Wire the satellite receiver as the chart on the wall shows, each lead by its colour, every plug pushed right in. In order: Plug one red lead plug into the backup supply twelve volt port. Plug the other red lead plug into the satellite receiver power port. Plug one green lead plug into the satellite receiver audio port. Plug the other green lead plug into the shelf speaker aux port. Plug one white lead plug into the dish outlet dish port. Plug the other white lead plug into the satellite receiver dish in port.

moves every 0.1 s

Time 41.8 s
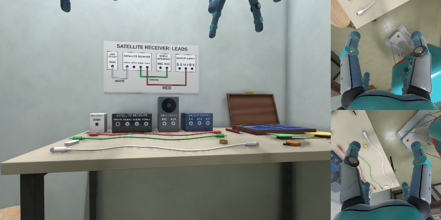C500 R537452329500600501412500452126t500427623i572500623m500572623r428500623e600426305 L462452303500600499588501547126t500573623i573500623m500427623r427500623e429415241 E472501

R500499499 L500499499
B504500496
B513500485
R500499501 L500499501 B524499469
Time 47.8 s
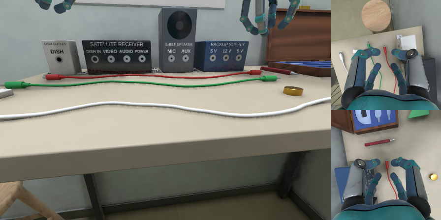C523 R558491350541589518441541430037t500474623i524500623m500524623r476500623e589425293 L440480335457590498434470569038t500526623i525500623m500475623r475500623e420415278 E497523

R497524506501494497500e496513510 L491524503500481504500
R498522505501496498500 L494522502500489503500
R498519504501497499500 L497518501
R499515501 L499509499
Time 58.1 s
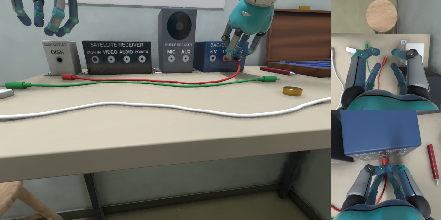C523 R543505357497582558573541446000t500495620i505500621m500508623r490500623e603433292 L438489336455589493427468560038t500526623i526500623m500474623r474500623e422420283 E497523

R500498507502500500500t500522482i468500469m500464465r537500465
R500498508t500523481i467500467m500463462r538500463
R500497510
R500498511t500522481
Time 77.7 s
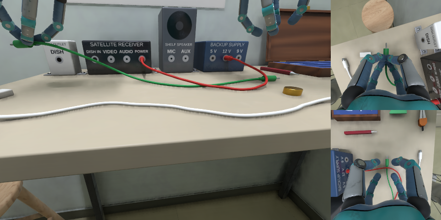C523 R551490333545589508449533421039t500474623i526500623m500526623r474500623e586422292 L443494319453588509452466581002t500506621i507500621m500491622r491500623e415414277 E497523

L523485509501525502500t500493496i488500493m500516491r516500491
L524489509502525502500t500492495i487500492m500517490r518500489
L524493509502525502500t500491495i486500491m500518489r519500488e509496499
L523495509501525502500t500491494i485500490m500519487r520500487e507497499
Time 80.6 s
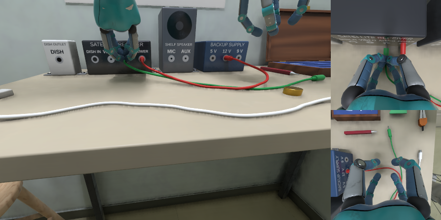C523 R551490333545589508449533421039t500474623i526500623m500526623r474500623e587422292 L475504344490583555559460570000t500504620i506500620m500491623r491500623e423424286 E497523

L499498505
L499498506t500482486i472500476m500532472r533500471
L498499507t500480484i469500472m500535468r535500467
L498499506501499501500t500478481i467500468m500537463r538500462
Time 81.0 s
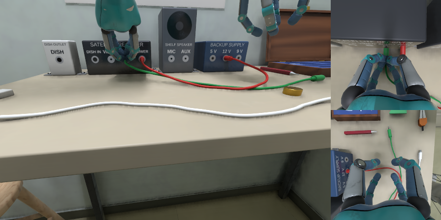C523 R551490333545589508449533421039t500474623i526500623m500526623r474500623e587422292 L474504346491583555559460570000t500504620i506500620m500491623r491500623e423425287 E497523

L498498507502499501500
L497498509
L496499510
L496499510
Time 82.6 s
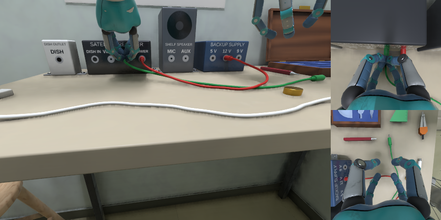C523 R558491333545589509451533419039t500474623i526500623m500526623r474500623e593423290 L474504347490582556559459570000t500504619i506500620m500491622r491500622e423426287 E497523

R546517500499492500500 L499491495t500521504i520500503m500482501r482500501
R544523500500492500500 L499483490500499500500t500517504m500480502r481500501
R535527499500493500500 L497473483500496500500m500489501r489500501
R523527500500495500500e515511497 L494466474500492500500m500496501r496500501
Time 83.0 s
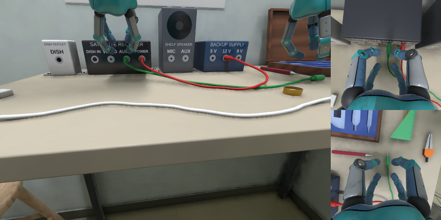C523 R578503334543589514461532414039t500474623i526500623m500526623r474500623e608428285 L473496342487582556556459572039t500525623i525500623m500473623r473500623e421421284 E497523

R512522500500497500500 L490466465499484499500r501500500
R505514499 L486470459498476499500m500501500r501500500e502475478
R501507499 L484477458497472499500m500501500r501500500e505477479
L483483458498471499500
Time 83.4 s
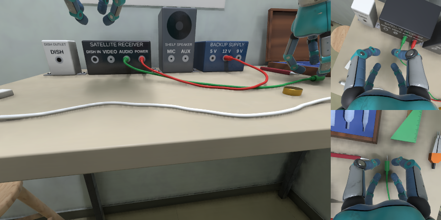C523 R580509334543589515463532413039t500474623i526500623m500526623r474500623e610431286 L466485324470584546526461588039t500526623i526500623m500474623r474500623e421411275 E497523

L481489460498471499500
L482493462498471498500
L482495463498471498500
L482497463498472498500
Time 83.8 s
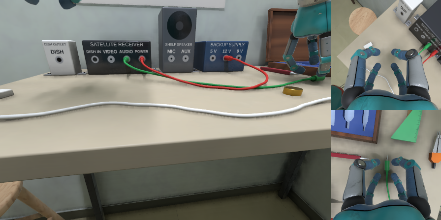C523 R580509334543589514463532413039t500474623i526500623m500526623r474500623e610431286 L458482307456585528485462591038t500526623i526500623m500474623r474500623e421406269 E497523

L482500464498472498500
L482502466499471497500e487501497
L482505467499471497500
L483507469499472497500e483504499
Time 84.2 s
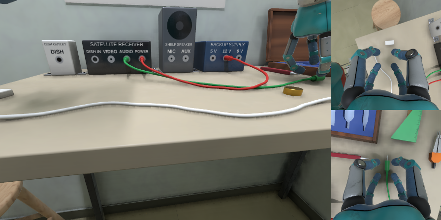C523 R580509334543589514463532413039t500474623i526500623m500526623r474500623e610431286 L451484292453588507447465577038t500526623i526500623m500474623r474500623e415405266 E497523

L486508473499475498500e483507503
L489510478499479498500e486507503
L492511486500485499500
L496509492500492499500
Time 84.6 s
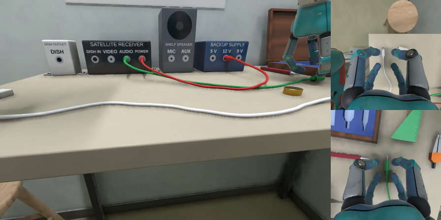C523 R580509334543589514463532413039t500474623i526500623m500526623r474500623e610431286 L446489284454589494427466559038t500526623i526500623m500474623r474500623e410407266 E497523

L499505496500497500500
hold
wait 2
Rt500504500i496500500m500495500r504500500
R500500498t500505500i495500500r505500500
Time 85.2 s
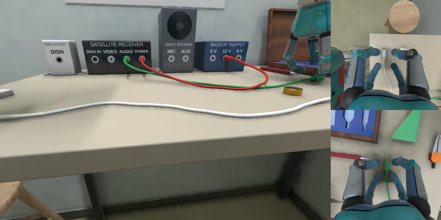C523 R580509334543589514463532413038t500475623i525500623m500526623r474500623e610431286 L446490283454589493426466558038t500526623i526500623m500474623r474500623e410408267 E497523

R499502497i495500500m500494500r505500500
R499504497500501499500t500504500i495500500m500495500r505500500
R499504498t500507497i488500495m500488495r511500495
R500504499t500502500i498500500m500498500r502500500
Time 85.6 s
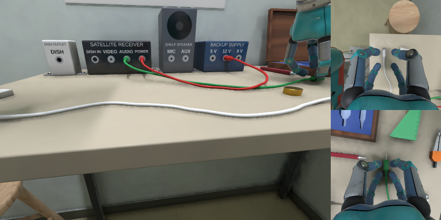C523 R579511333544589514462532413024t500481623i519500623m500518623r481500623e609431287 L446490283454589493426467558038t500526623i526500623m500474623r474500623e410408267 E497523

R500504499t500508497i488500495m500488495r512500495
R500504499t500497502i503500502m500503502r496500502
R500504499t500498501i504500501m500504501r497500501
R500504499r494500503
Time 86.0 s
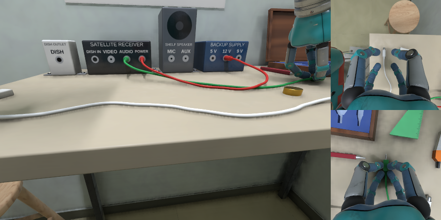C523 R579513333544589514462532413019t500483623i515500622m500515622r484500622e609432288 L446490283454589493426466559038t500526623i526500623m500474623r474500623e410408267 E497523

R500504499i504500501m500504501
R500498499
Rm500503502r497500502
hold
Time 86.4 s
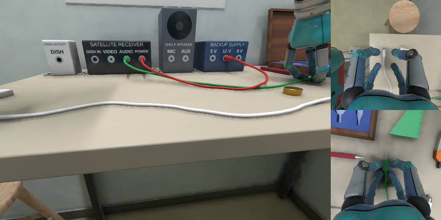C523 R579513333544589514462532413023t500481623i518500623m500517622r483500622e609433288 L446490283454589493426466559038t500526623i526500623m500474623r474500623e410408267 E497523

Rr497500501
Rr497500501
Rr496500501
Rt500502500i499500500m500499500r500500501
R500500500t500504500i496500500m500496500r504500500
R500501500t500504500
Rt500504500i496500500m500496500r504500500
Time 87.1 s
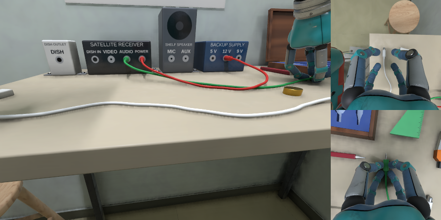C523 R579514333544589514462532413016t500485623i516500623m500514623r486500622e609433288 L446490283454589493426466559038t500526623i526500623m500474623r474500623e410408267 E497523

Rt500504500i496500500m500496500r504500500
R500500499t500504500i496500500m500496500
Rt500504500i496500500m500501500r499500500
Rt500505500i496500500
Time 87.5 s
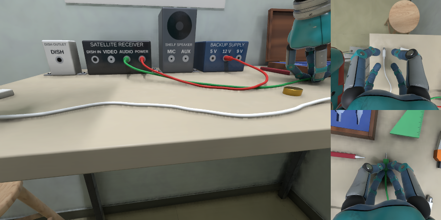C523 R579514333544589514462532413011t500489623i513500623m500512623r487500623e609433288 L446490283454589493426466558038t500526623i526500623m500474623r474500623e410408267 E497523

Rt500508495i487500493m500487493r513500493
Rt500510494i485500491m500484492r516500492
Rt500505496i491500495m500491496r509500496
Rm500493497r507500497
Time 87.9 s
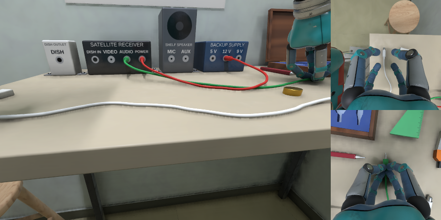C523 R579513333544589514462533413005t500492621i510500622m500509622r490500622e609433288 L446490283454589493426466558038t500526623i526500623m500474623r474500623e410408267 E497523

hold
hold
R501495499
R500488499
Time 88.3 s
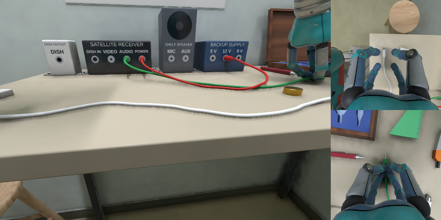C523 R579512333544589514462532413004t500493621i508500621m500510622r490500622e609432288 L446490283454589493426467559038t500526623i526500623m500474623r474500623e410408267 E497523

R496476500500498500500t500503499m500492496r508500496
R491467500500495500500i494500497m500491496r509500496
R482462501501488500500t500504498i493500496m500490495r511500495
R475461502501482499500t500505498i491500496m500488494r512500494
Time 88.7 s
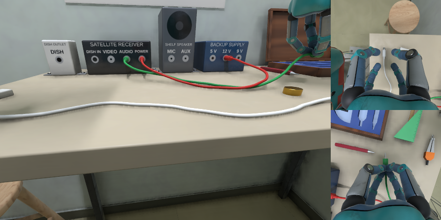C523 R573498334542589520474533409003t500493621i507500621m500509622r490500622e609428285 L446490283454589493426466559038t500526623i526500623m500474623r474500623e410408267 E497523

R468466502501478498500t500506497i490500495m500487493r513500493e487484497
R465474503501476498500t500506497i489500494m500486492r514500492e484485499
R463481503501476498500t500507496i488500492m500484490r516500490
R463487504501476499500t500508495i487500491m500483489r517500489
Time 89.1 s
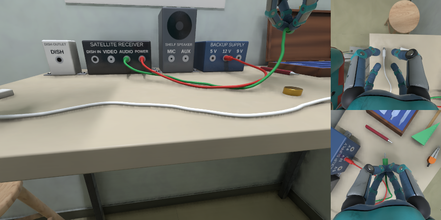C523 R558488336535587535508535407001t500494621i507500621m500509622r490500622e602422284 L446490283454589493426466558038t500526623i526500623m500474623r474500623e410408267 E497523

R463492504502476499500i486500491m500482489r518500489
R463495504502476499500t500509494i485500490m500481487r520500487
R462499505502476499500t500510494i484500490m500479487r521500487
R462502506502477500500t500510493i483500488m500478485r522500485
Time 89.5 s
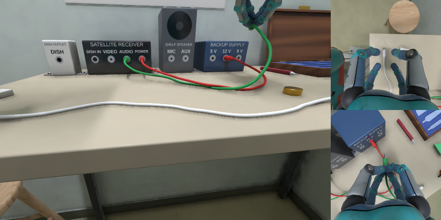C523 R541487338520585548542537417000t500495620i506500620m500509623r491500623e596421287 L446490283454589493426466559038t500526623i526500623m500474623r474500623e410408267 E497523

R462505506502476500500t500511493i482500487m500477484r523500484e486502508
R463509506502476500500t500512492i481500486m500476483r524500483e486504509
R464514508502476500500i480500486m500475482r525500482e487509512
R466518509502477500500t500513492i479500485m500474481r526500481
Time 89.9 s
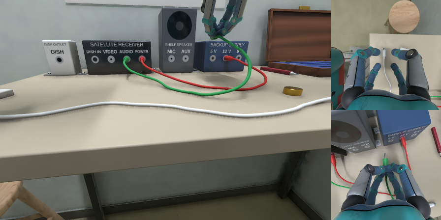C523 R524493341502584554568538438000t500496620i506500620m500509623r491500623e590424292 L446490283454589493426466558038t500526623i526500623m500474623r474500623e410408267 E497523

R471523510502480500500t500514491i478500484m500473480r527500480
R477526510502484501500t500514490i477500482m500472478r528500478
R486523508501491501500t500515489i476500481m500471477r529500477
R494516505i475500480m500471476
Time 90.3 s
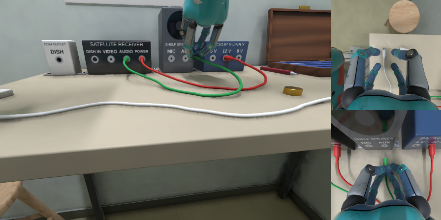C523 R515503345491583555579540453000t500496620i506500620m500509623r491500623e585431298 L446490283454589493426466559038t500526623i526500623m500474623r474500623e410408267 E497523

R498507502
hold
hold
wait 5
R500498501
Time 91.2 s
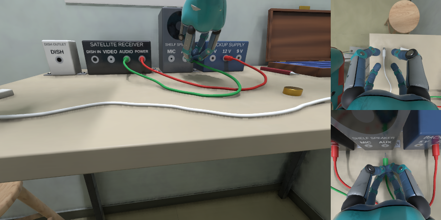C523 R515505346491583555579540453000t500496620i506500620m500509623r491500623e585432299 L446490283454589493426466559038t500526623i526500623m500474623r474500623e410408267 E497523

R499497502501501500500
R499498503502502500500
R499498503502502500500
R499498503501502500500
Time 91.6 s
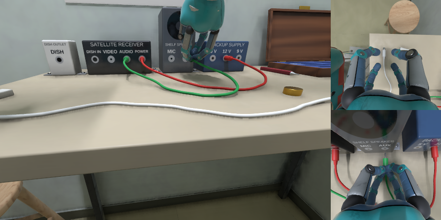C523 R514504347492582557578541452000t500496620i506500620m500509623r491500623e584432299 L446490283454589493426466559038t500526623i526500623m500474623r474500623e410408267 E497523

R499498504501501500500
R499499504
R499499504
R499498505
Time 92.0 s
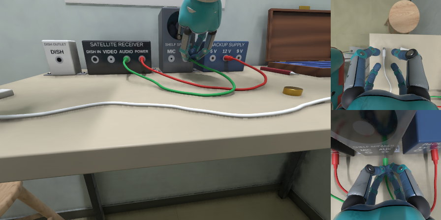C523 R514504349492581558577541452000t500496620i506500620m500509623r491500623e583433299 L446490283454589493426466559038t500526623i526500623m500474623r474500623e410408267 E497523

R499498505
R499498505
R500498505t500517487i474500478m500469474r531500474e497499500
R500498506501501500500t500519485i471500475m500466470r534500470
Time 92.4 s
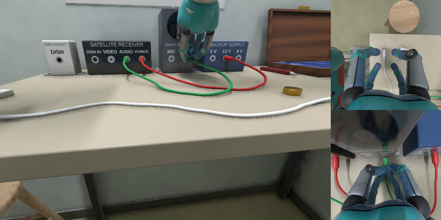C523 R514504351493582557577541451000t500496620i506500620m500509623r491500623e582433300 L446490283454589493426466558038t500526623i526500623m500474623r474500623e410408267 E497523

R500498506t500521482i468500470m500464465r536500465
R500497507502500500500t500522481i467500468m500463463r537500463
R500498508
R500498510
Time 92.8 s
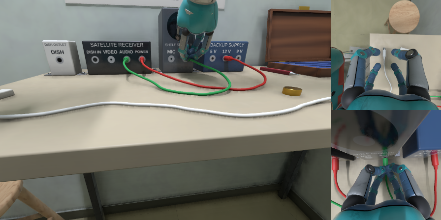C523 R513504353493581558577541452000t500496620i506500620m500508623r491500623e581433300 L446490283454589493426466558038t500526623i526500623m500474623r474500623e410408267 E497523

R500497511502500501500
R500497510
R501497512
R500499501500500500500
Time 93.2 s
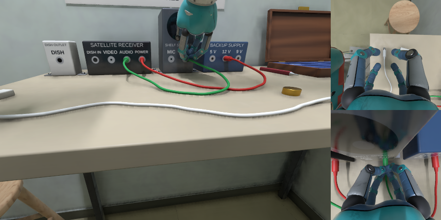C523 R513505354492581558577541452000t500496620i506500620m500508623r491500623e581434301 L446490283454589494426466558038t500526623i526500623m500474623r474500623e410408267 E497523

hold
hold
Rm500463462
hold
hold
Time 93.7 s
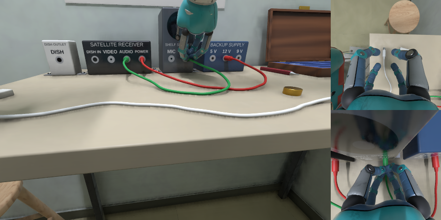C523 R513505353492582557577541452000t500496620i506500620m500508623r491500623e581434300 L446490283454589493426466558038t500526623i526500623m500474623r474500623e410408267 E497523

R500499500 L500508498
Rt500515487i474500477m500469472r531500472 L499518497499501500500
R500499499t500498498i495500494m500491491r510500491 L499530497499502499500
R500498498t500481503i516500502m500513499r488500499 L499537497
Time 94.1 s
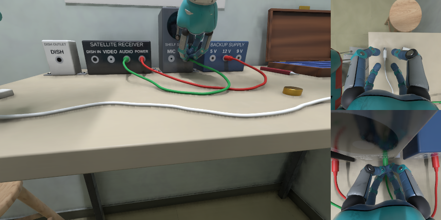C523 R513505353492581558577542452000t500496619i506500620m500509622r491500622e581434300 L446498282455589493427467560038t500526623i526500623m500474623r474500623e411410271 E497523

R501492496t500478504i520500503m500518501r483500501 L499531497
R503484492t500482504m500520502r481500502 L500519498
R510473488m500512502r488500502 L500509499
R519466485499500500500m500504501r495500501
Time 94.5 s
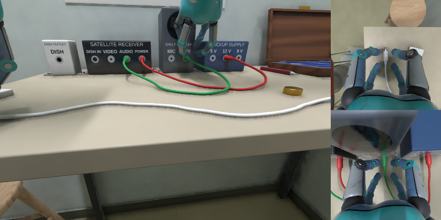C523 R515498351492581558577542452038t500475623i524500623m500526623r474500623e585430298 L446508282455589493427468560038t500526623i526500623m500474623r474500623e414414276 E497523

R533465482498500500500e535482477
R546468481497499500500m500499500r501500500e545485471
R555474483496499499500
R559482484496500499500
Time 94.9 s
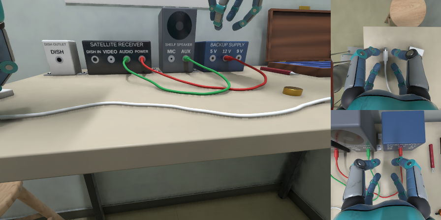C523 R534485344492583555578539451039t500474623i526500623m500526623r474500623e604425286 L446508282455589493427468560038t500526623i526500623m500474623r474500623e414414276 E497523

R561489485496500500500
R562494487496499500500
R562500488495499499500e542516463
R561505489495499499500e536517463
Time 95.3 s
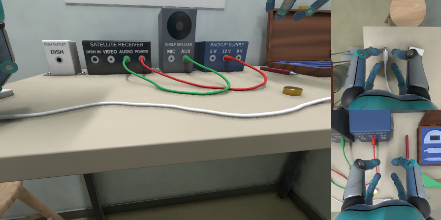C523 R561483338492586550579536450039t500474623i526500623m500526623r474500623e625431270 L446508282455589493427468560038t500526623i526500623m500474623r474500623e414414276 E497523

R554509491496499499500e529517467
R545513493497500499500
R529513495498500499500
R516512497
